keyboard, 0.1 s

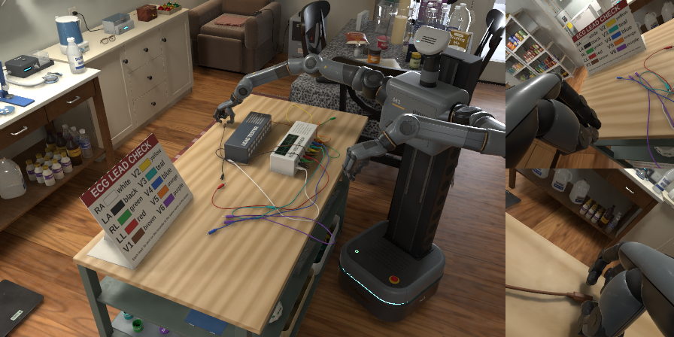R -144 1111 2004, 0 100 -9, -91 3 41, 11, tips 18 27 108, 26 66 109, 6 44 75, -13 40 67. L 312 834 1177, -19 98 -2, 98 20 10, 0, tips 15 -41 122, 24 -51 125, 6 -51 125, -13 -51 121. Base. Camera 1129, 0 57 82, 100 0 0

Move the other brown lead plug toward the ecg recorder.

R> f1 w1 x1
